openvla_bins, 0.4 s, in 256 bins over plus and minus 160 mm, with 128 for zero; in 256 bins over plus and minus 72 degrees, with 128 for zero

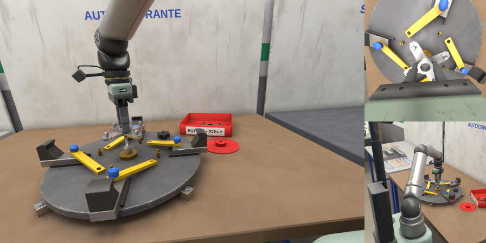R -166 13 507, 4 95 30, -48 -24 85, 39. Camera 287, -5 -95 -30

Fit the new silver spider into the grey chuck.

129 161 138 128 128 128 65
